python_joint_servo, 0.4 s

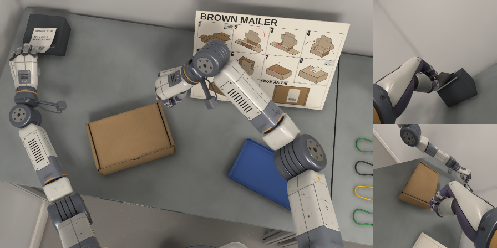R joints 69 -2 -53 63 80 -86 -48, 560 127 173, 1 1 -100, -23 97 0, 0, tips 14 41 124, 21 51 126, 4 50 125, -13 51 122, -27 53 109. L joints 31 25 22 54 110 -25 -106, 732 568 108, 85 18 -50, -51 3 -86, 0, tips 16 -42 123, 22 -54 125, 4 -51 125, -12 -46 121, -28 -50 109. Torso joints 724. Camera 120 49 1245, 33 3 -94, 6 -100 -1
right.servo_j([1.210, -0.035, -0.918, 1.098, 1.402, -1.502, -0.846])
right.gripper.move(0.000)
right.move_thumb(0.014, 0.041, 0.124)
right.move_index(0.021, 0.051, 0.126)
right.move_middle(0.004, 0.050, 0.125)
right.move_ring(-0.013, 0.051, 0.122)
right.move_little(-0.027, 0.053, 0.109)
left.servo_j([0.539, 0.445, 0.392, 0.940, 1.918, -0.444, -1.852])
left.gripper.move(0.000)
left.move_thumb(0.016, -0.042, 0.123)
left.move_index(0.022, -0.054, 0.125)
left.move_middle(0.004, -0.051, 0.125)
left.move_ring(-0.012, -0.046, 0.121)
left.move_little(-0.028, -0.050, 0.109)
torso.move(0.724)

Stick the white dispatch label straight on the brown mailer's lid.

right.servo_j([1.211, -0.035, -0.918, 1.099, 1.401, -1.502, -0.845])
right.move_thumb(0.015, 0.044, 0.123)
right.move_index(0.021, 0.048, 0.125)
right.move_middle(0.004, 0.049, 0.125)
right.move_ring(-0.013, 0.052, 0.122)
left.servo_j([0.408, 0.494, 0.346, 1.186, 1.931, -0.348, -1.682])
left.gripper.move(0.001)
left.move_thumb(0.017, -0.054, 0.119)
left.move_index(0.020, -0.046, 0.122)
left.move_middle(0.004, -0.047, 0.123)
left.move_ring(-0.012, -0.047, 0.121)
left.move_little(-0.027, -0.050, 0.109)
